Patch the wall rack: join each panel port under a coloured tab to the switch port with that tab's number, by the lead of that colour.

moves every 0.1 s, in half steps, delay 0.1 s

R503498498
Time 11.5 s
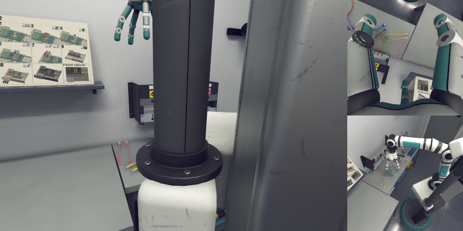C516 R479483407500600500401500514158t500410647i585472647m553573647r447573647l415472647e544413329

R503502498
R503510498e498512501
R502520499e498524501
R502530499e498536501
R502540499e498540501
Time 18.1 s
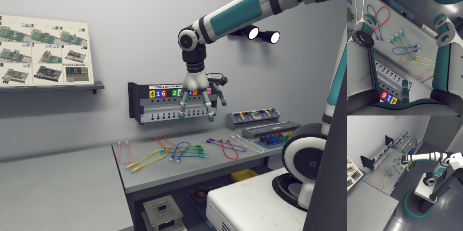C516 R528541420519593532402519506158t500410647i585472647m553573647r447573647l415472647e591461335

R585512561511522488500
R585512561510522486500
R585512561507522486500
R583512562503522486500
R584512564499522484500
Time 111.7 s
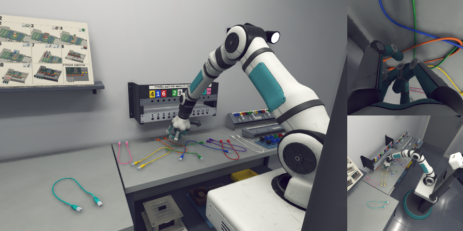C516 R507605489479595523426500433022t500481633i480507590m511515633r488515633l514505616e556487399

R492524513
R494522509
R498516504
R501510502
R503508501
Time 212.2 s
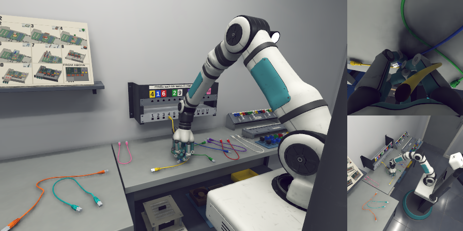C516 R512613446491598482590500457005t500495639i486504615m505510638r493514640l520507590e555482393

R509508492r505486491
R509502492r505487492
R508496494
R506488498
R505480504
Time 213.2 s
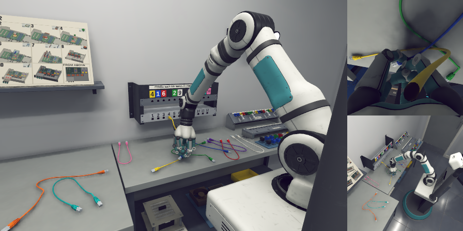C516 R514608446491598481590500457004t500493640i486504615m505508638r493512639l520507590e557480391

hold
hold
R502498499
hold
hold
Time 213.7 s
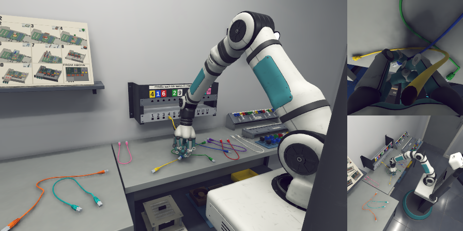C516 R514608446491598481590500457004t500494640i486504615m505508638r493512640l520507590e557480391

hold
hold
hold
hold
hold
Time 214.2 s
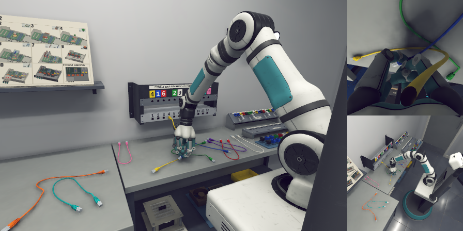C516 R514608446491598481590500457004t500494640i486504615m505509638r493513640l520507590e557480391

hold
hold
hold
hold
hold
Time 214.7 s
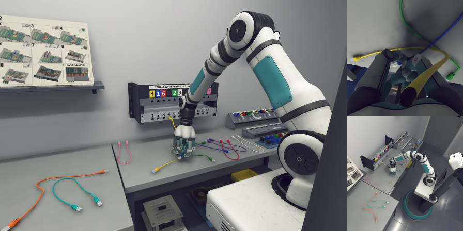C516 R514608446491598481590500457004t500493640i486504615m505508638r493512640l520507590e557480391

hold
hold
hold
hold
hold
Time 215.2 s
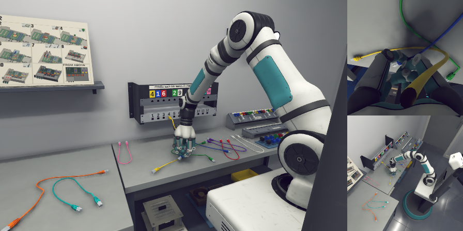C516 R514608446491598481590500457004t500494640i486504615m505508638r493512640l520507590e557480391

hold
hold
hold
hold
hold
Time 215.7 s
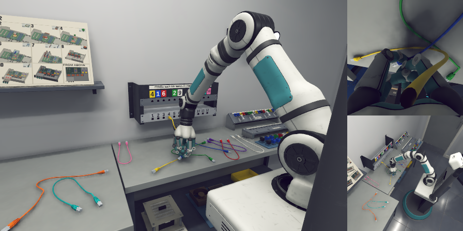C516 R514608446491598481590500457004t500494640i486504615m505508638r493512640l520507590e557480391

R473486496502498499500
R445474494503496498500
R431468491506494498500
R430468489507494500500
R426462487513492501500
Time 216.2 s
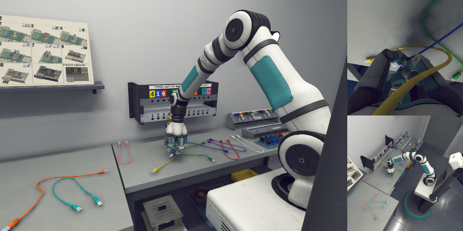C516 R502603445493598484592500460004t500493640i486504615m505508638r493512640l520507590e553480388

R423456482518490502500
R419452477525486505500
R419450473526484506500
R418448468524480508500
R419444466523474506500
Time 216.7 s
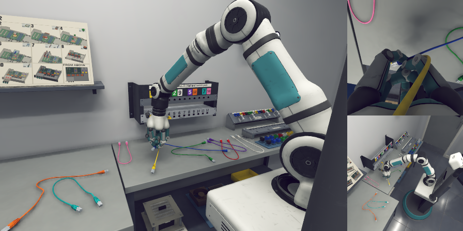C516 R483593441491600499595508470004t500494640i486504615m505508638r493512640l520507590e548476379

R422442463519470504500
R425442464517466503500
R429444463512464504500
R434442463508464502500
R435442462507464500500
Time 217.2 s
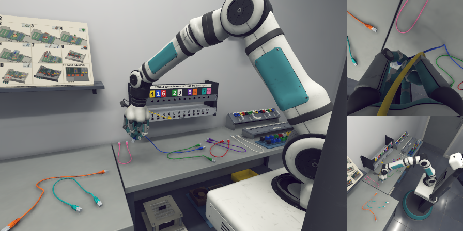C516 R461579432484598511599516499004t500494640i486504615m505508638r493512640l520507590e546474370

R434442463508464502500
R431438459510462500500
R435438457512464499500
R456458467512476497500
R480480482
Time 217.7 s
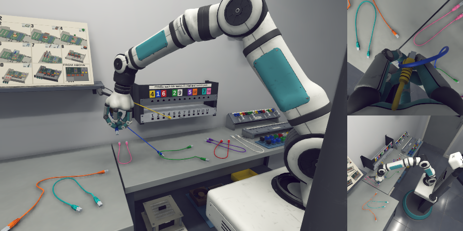C516 R445565424477597508593520530004t500493640i486505615m505506637r494513640l520507590e543474367

hold
hold
hold
hold
hold
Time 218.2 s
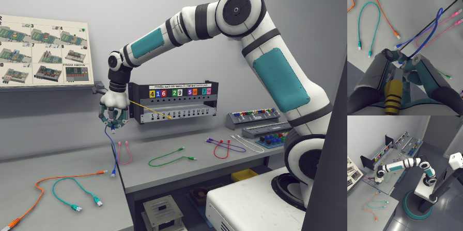C516 R441563421477597509592518534003t500493640i486505615m505507637r494513640l520507590e541475366

hold
hold
hold
hold
hold
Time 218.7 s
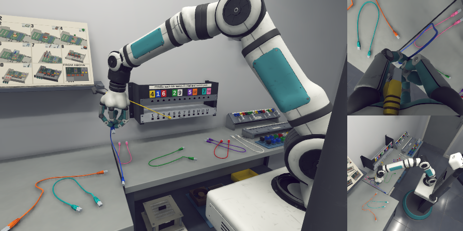C516 R442562421478597510592517535003t500494640i486505615m505507638r494513640l520507590e541475366

hold
hold
hold
hold
hold
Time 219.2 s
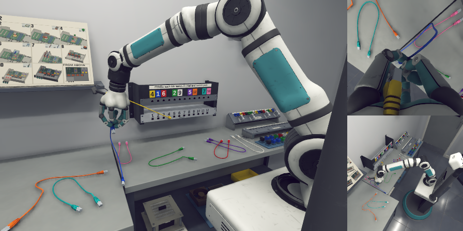C516 R442562421478597510592517535004t500493640i486505615m505507637r494513640l520507590e541475366

hold
hold
hold
R526512506507498496500
R548528514510498493500
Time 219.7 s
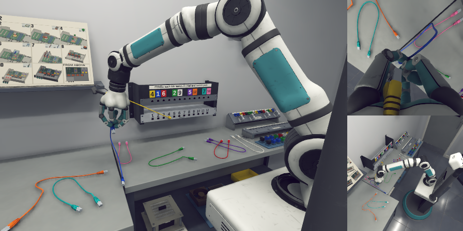C516 R442563421478597510592517535003t500494640i486504615m505507637r494513640l520507590e541475366

R560536517509498492500
R560536520509498492500
R558534521509498492500
R557534520508498490500
R556532518507496486500
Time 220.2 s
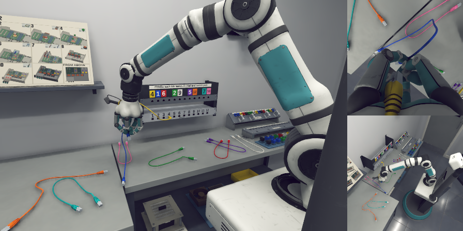C516 R455571426484597517592509538003t500494640i486504615m505507638r494513640l520507590e546472365

R552530520507492481500
R545526520504488473500
R538522517503486469500
R532516515505484468500
R529512514505484468500
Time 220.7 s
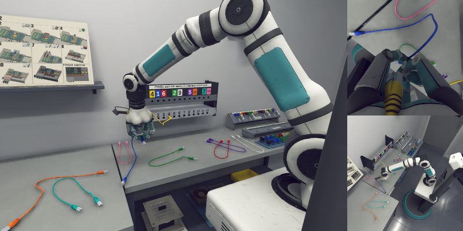C516 R469580432504598522587486547004t500493640i486504615m505507637r494513640l520507590e544474368

R525510512506484467500
R522510511506482467500
R519508511508482468500
R519508511507482471500
R518508509510482472500
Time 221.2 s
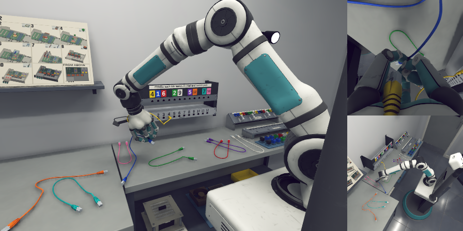C516 R474583436526592529572461557003t500494640i486504615m505507637r494513640l520507590e536479371

R518508509510482472500
R518508509510480472500
R518508509513480472500
R520508508513480472500
R521508510514478474500
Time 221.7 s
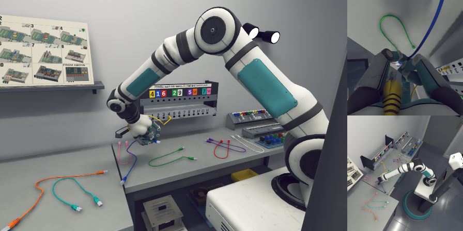C516 R480586439544578545546438563003t500494640i486504615m505507638r494513640l520507590e530484371

R521510510515476473500
R520510508516476474500
R520510508516478474500
R520508508516478477500
R515504504510486486500
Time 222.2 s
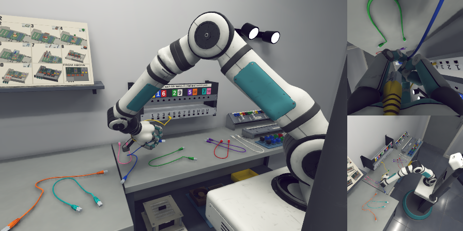C516 R485588443549559564515421560004t500493640i486504615m505506637r494513640l520507590e526487369

hold
hold
R502498499
hold
hold
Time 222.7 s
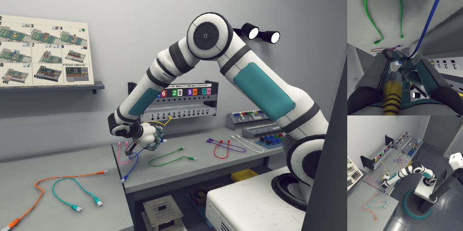C516 R485588443549555568509419558003t500494640i486504615m505507637r494513640l520507590e526487369

hold
hold
hold
hold
hold
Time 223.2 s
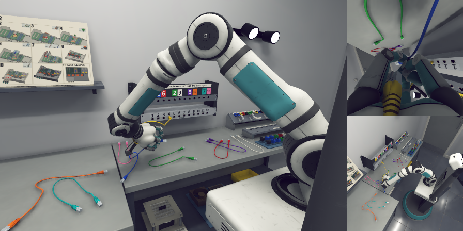C516 R485588443549555568510419558003t500494640i486504615m505507638r494513640l520507590e526487369

hold
hold
hold
hold
hold
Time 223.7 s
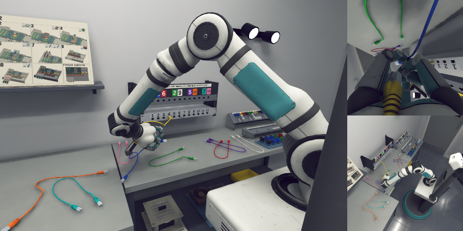C516 R485588443549555568510419558004t500493640i486504615m505506637r494513640l520507590e526487369

hold
hold
hold
hold
hold
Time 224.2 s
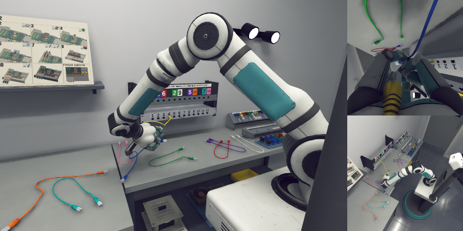C516 R485588443549555568510419558003t500493640i486504615m505507637r494513640l520507590e526487369

hold
hold
hold
hold
hold
